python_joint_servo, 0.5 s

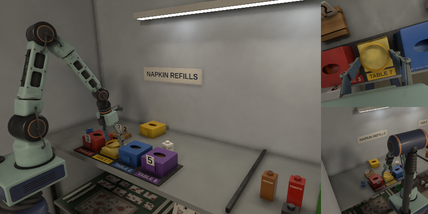R joints -9 13 -16 134 13 22 -18, 420 -36 68, 21 0 -98, -1 -100 0, 98. Torso joints 337. Base. Camera -323 -917 562, 77 58 -27, 60 -80 -3
arm.servo_j([-0.150, 0.230, -0.278, 2.338, 0.231, 0.381, -0.315])
arm.gripper.move(0.098)
torso.move(0.337)
base.move(0.000, 0.000, 0.000)

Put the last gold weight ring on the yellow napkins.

arm.servo_j([-0.125, 0.266, -0.254, 2.336, 0.264, 0.348, -0.347])
arm.gripper.move(0.095)
